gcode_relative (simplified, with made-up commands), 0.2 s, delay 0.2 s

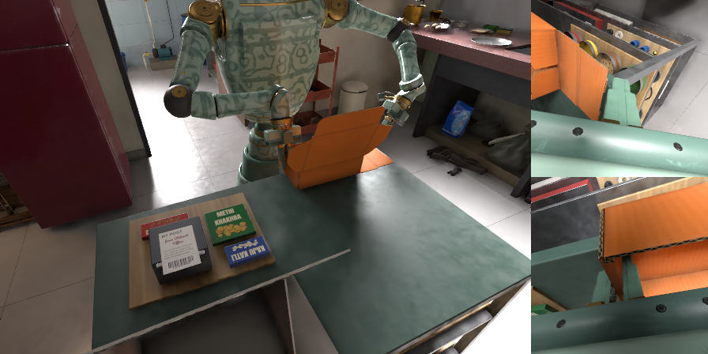R 415 -111 855, 35 -2 -94, 4 100 -1, 9. L 380 302 847, 13 -63 -77, 2 78 -63, 0. Base. Camera 1114 -472 1412, -73 30 -61, 39 92 -2

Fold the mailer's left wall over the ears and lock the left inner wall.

T1 G91 G1 X0.0 Y0.0 Z0.0 A0.0 B0.0 C0.0 S0.4
T2 G91 G1 X-1.0 Y-14.6 Z-9.4 A-0.3 B0.3 C0.0 S0.0
